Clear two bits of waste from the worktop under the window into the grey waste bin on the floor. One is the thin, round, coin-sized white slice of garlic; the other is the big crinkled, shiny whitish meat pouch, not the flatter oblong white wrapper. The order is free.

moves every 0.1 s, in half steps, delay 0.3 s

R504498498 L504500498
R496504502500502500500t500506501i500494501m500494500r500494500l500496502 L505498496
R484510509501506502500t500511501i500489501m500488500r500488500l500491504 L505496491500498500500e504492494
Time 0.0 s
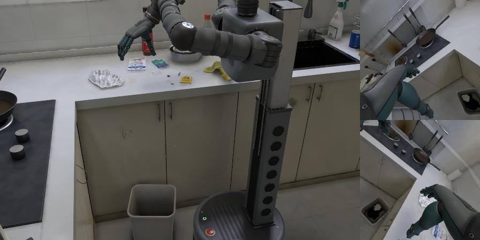C531 R475626635500600500403500476096t515488623i521606624m504606625r487607622l472604602e554586677 L462620565500600500597500524096t515512623i521394624m504394625r487393622l472396602e505586507

R469520515501512502500t500511501i500488501m500488500r500488500 L505492487e507484491
R457526521500516500500t500512500i500488500m500488500r500488500 L507490482500496500500e508482488
R446534527500520500500t500506501i500498500m500499500r500494500l501495502 L509490479500494500500e510482487
R436542534501524502500t501521500i500490500m500495500r500495500l501494503 L510490476500494500500e511482485
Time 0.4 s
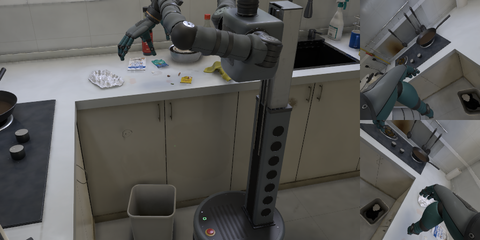C531 R472628636500600500402500479086t515496624i521597626m504598625r488598622l472598605e553587678 L462620564500600500597500525096t515512623i521394624m504394625r487393622l472396602e505585507

R429546537502526504500t500503500i500498500 L511488474500494500500e512482482
R423548539502526504500t500512499i500493500m500495500 L512484471500494500500e517474480
R423548539502528504500t499493499i500502500m500498500 L513484469500494500500e522468480
R423550539502528504500 L514482466500492500500e519474479
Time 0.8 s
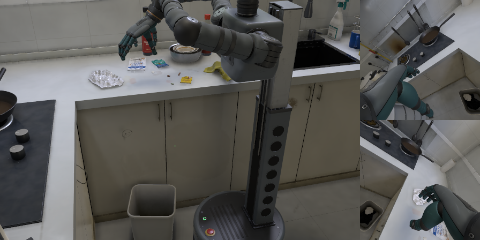C531 R459636643500600500400500495061t515512625i521586626m504590625r488589622l473592608e544589679 L463617560500600500596500529096t515512623i521394624m504394625r487393622l472396602e507581503

R423550539502528504500t500492500 L513482464500492500500
R425552538502528504500 L514484466500494500500
R426554536502528504500 L513486469500494500500
R427556537502528504500 L512486471500494500500e513488486
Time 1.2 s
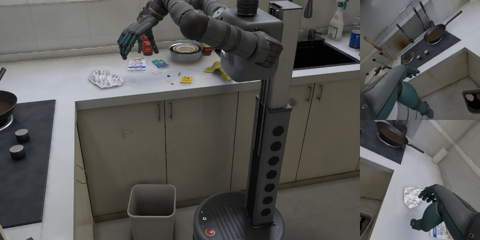C531 R441648652498600501401498516064t515509624i521587626m504587625r488588622l473590609e529598678 L466614553500600500594500534096t515512623i521394624m504394625r487393622l472396602e512575498

R429556537502528504500 L511488474500494500500e517482489
R432558533502528504500 L510488476500494500500e516484491
R441556529502524504500 L510490478500494500500e512490493
R450552525502522504500 L509490481500496500500
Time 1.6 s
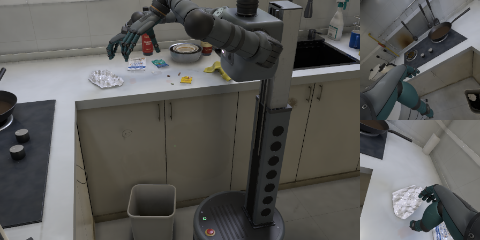C531 R424661661497600501407497536066t515506624i521587626m504587625r488588622l473590609e515611672 L468611546500600500592500539096t515512623i521394624m504394625r487393622l472396602e515573493

R458546520502520504500 L510492483500496500500
R467540514502516504500 L508492483
R477532512501512502500 L507492486500498500500
R486526508501510502500 L506494489500498500500
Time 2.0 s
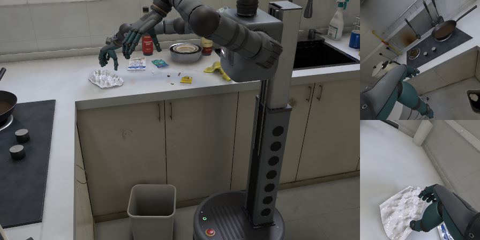C531 R412672667497600502414496551066t515506624i521587626m504587625r488588622l473590609e503621661 L469609543500600500591500542096t515512623i521394624m504394625r487393622l472396602e519570491

R493516503
L503498497
hold
hold
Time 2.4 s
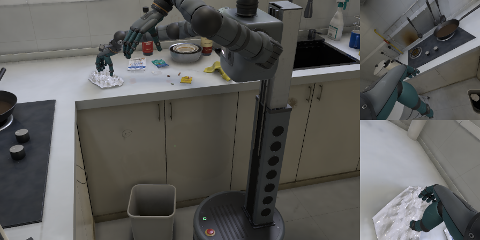C531 R406681669496600502420496560066t515506624i521587626m504587625r488588622l473590609e496625652 L470608540500600500590500544096t515512623i521394624m504394625r487393622l472396602e520570489

L504500498
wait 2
R507496497 L506500498
L507500497
hold
R504496498500502500500
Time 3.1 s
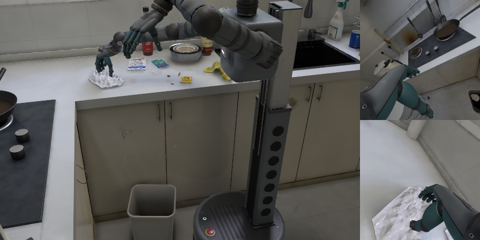C531 R406681670496600503420495560066t515506624i521587626m504587625r488588622l473590609e495625651 L470607540500600500590500544096t515512623i521394624m504394625r487393622l472396602e520570489

hold
R503498497
R506502498
R504506498
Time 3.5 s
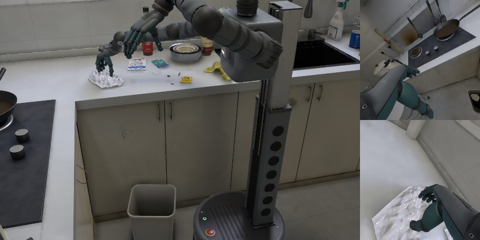C531 R406681670496600503421495561066t515506624i521587626m504587625r488588622l473590609e495625652 L470607539500600500590500544096t515512623i521394624m504394625r487393622l472396602e520570489

R504508498
R503510497
R504510498
R504510498
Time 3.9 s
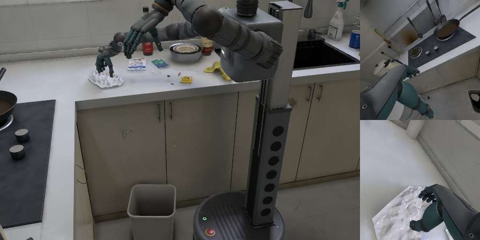C531 R406682670496600503421495561066t515506624i521587626m504587625r488588622l473590609e495625651 L470607539500600500590500544096t515512623i521394624m504394625r487393622l472396602e520570489

R505508496503500501500
R506508498
R504508500
R504508498
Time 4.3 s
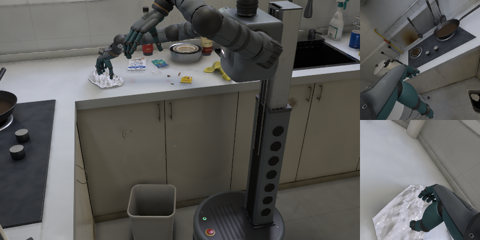C531 R406685670496600503421495561066t515506624i521587626m504587625r488588622l473590609e495626650 L470607539500600500590500544096t515512623i521394624m504394625r487393622l472396602e520570489

R503508497
R506510498
R506510498
R504508498
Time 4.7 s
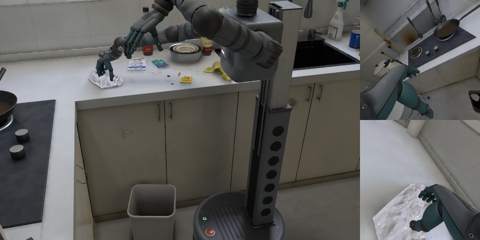C531 R406687670496600504421494561066t515506624i521587626m504587625r488588622l473590609e494627649 L470607539500600500590500544096t515512623i521394624m504394625r487393622l472396602e520570489

R504508498
R506498498
hold
hold
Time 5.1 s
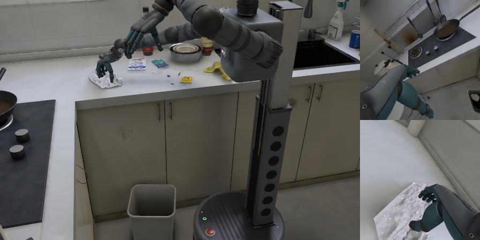C531 R406689670495600504421494561067t515506624i521587626m504587625r488588622l473590609e494628648 L471607539500600500590500544096t515512623i521394624m504394625r487393622l472396602e520570489

hold
hold
Rt500501500
Rt500505500i500497500m500495500r500495500l500496500
R504498498
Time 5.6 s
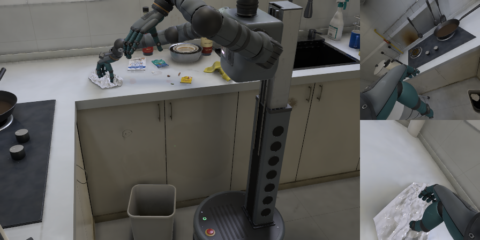C531 R406689669496600504421494561067t515506624i521587626m504587625r488588622l473590609e494628648 L470608539500600500590500544096t515512623i521394624m504394625r487393622l472396602e520570489

Rt500505500i500497500m500495500r500495500l500496500
Rt500505500i500496500m500495500r500495500l500496500
Rt500505500m500495500r500495500l500495500
Rt500505500i500496500m500495500r500495500
Rt500505500i500496500m500495500r500495500l500496500
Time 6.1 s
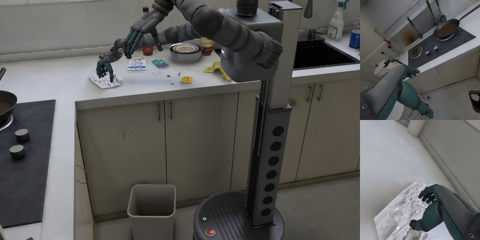C531 R406689670496600504421494561061t515508624i521586626m504583625r488583622l473585609e494628648 L470607539500600500590500544096t515512623i521394624m504394625r487393622l472396602e520570489

Ri500496500m500495500r500495500l500496500
Rt500504500i500496500m500495500r500495500l500496500
R504500498t500505500i500495500m500495500r500495500l500496500
Ri500495500m500495500r500495500l500496500
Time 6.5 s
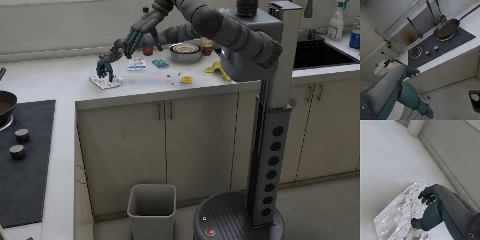C531 R406689670496600504421494561052t515513624i521582626m504577625r488577622l473580609e494628648 L470607539500600500590500544096t515512623i521394624m504394625r487393622l472396602e520570489

Rt500505500i500495500m500495500r500495500l500496500
R504498498t500505500i500494500m500495500r500495500l500496500
Rt500505500i500494500m500494500r500495500l500495500
R506500498t500505500i500493500m500494500r500495500l500495500
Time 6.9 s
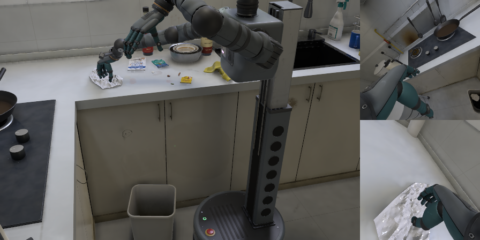C531 R406689670496600504421494561044t515516624i521578626m504571625r488571622l473575609e494628648 L470607539500600500590500544096t515512623i521394624m504394625r487393622l472396602e520570489

R506500498t500506500i500493500m500494500r500494500l500495500
R506500498500500500500t500507500i500493500m500494500r500494500l500495500
R504500498t500507499i500493499m500493499r500494500l500495500
Rt500508499i500493499m500493499r500494499l500495500
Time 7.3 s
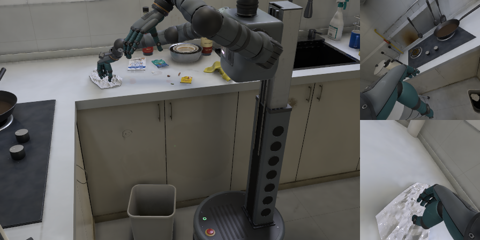C531 R406689670496600504421494561033t515520625i521570626m504565626r488565622l473569609e494628648 L470608539500600500590500544096t515512623i521394624m504394625r487393622l472396602e520570489

R504498498t500508499i500493499m500493499r500493499l500495500
Rt500503500i500495500m500494500r500494499l500495500
Ri500495500m500494500r500495500l500495500
R506500498i500495500m500494499r500495500l500495500
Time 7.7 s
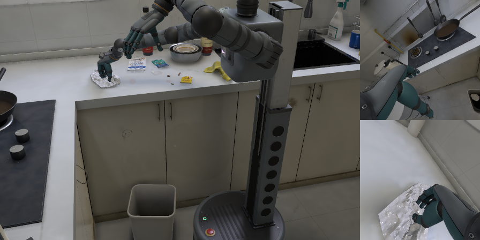C531 R406689670496600504421494561022t515524625i521562625m504558626r487559622l472562609e494628648 L470608539500600500590500544096t515512623i521394624m504394625r487393622l472396602e520570489

R506500498i500494500m500493499r500495500l500494500
Ri500494500m500494499r500495500l500494500
Ri500494499l500495500
Ri500493498
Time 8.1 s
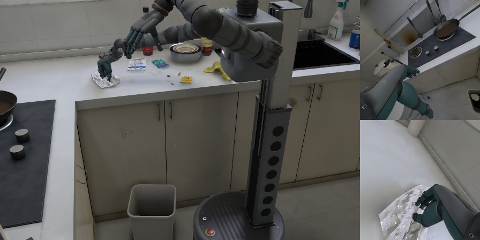C531 R406689670496600504421494561015t515525625i521557626m504553626r487552622l472556609e494628648 L470608539500600500590500544096t515512623i521394624m504394625r487393622l472396602e520570489

Rt500513498i500495498m500496498
Rt501520495i499493497m501495497
Rt501525493i499491496m501494497
Ri499491496
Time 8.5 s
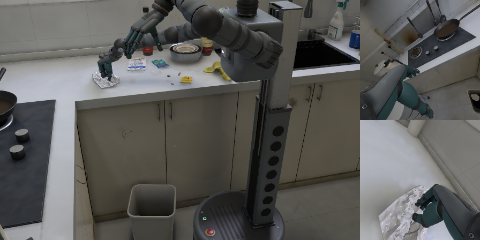C531 R406689670496600504421494561011t515523625i521551626m504548626r487548622l472550610e494628648 L470607539500600500590500544096t515512623i521394624m504394625r487393622l472396602e520570489

R504498498i499492497
Ri499492497
hold
Ri499492497
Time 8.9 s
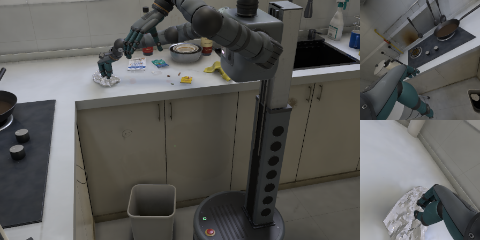C531 R406689670496600504421494561000t515532624i521549625m504546625r488547622l472549609e494628648 L470607539500600500590500544096t515512623i521394624m504394625r487393622l472396602e520570489

Rt502516495
hold
Rt502516495i500491496
hold
Rt502516495
R506490498
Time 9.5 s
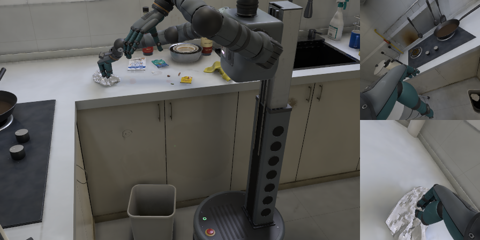C531 R406689670496600504421494561000t515535624i520548625m504547625r487547622l472549609e494628648 L470607539500600500590500544096t515512623i521394624m504394625r487393622l472396602e520570489

R507476495
R509458492499500498500
R512442488497500497500
R518432481
R526432469497500497500
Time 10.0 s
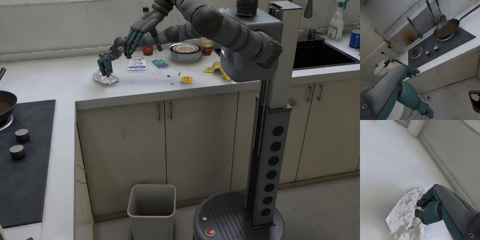C531 R406687669496600504421494561000t515535624i520549625m504547625r487547622l472549609e495627649 L470608539500600500590500544096t515512623i521394624m504394625r487393622l472396602e520570489

R534440462
R535452459497500497500
R532468463
R527480467498500496500
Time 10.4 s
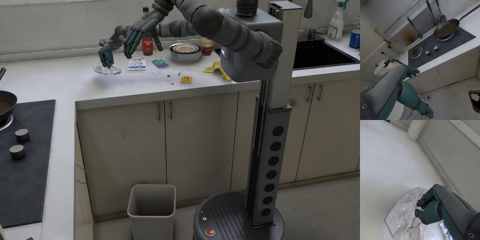C531 R409674665498600502421497561000t515536624i521549625m504547625r487547622l472549609e498623656 L470607539500600500590500544096t515512623i521394624m504394625r487393622l472396602e520570489

R520488476
R512494488
hold
R502498499
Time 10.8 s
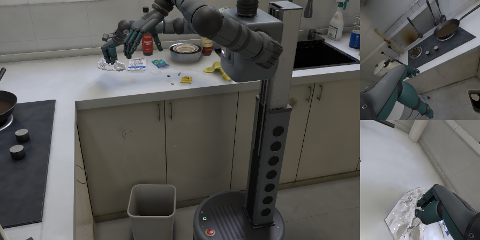C531 R416666657500600500421500561000t515536624i521549625m504547625r487547622l472549609e502621660 L470607539500600500590500544096t515512623i521394624m504394625r487393622l472396602e520570489

hold
hold
hold
R510498483
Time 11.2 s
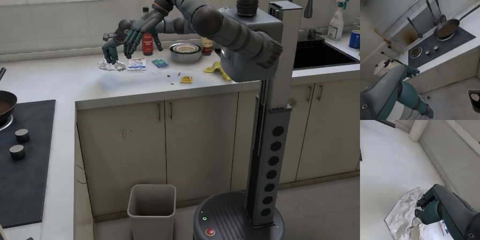C531 R417665656500600500421500561000t515536624i521549625m504547625r487547622l472549609e502621661 L470608539500600500590500544096t515512623i521394624m504394625r487393622l472396602e520570489

R516498467
R524498453500498500500
R529500440500494500500
R535502424500492500500e499504498
R540504414500492500500e495506493
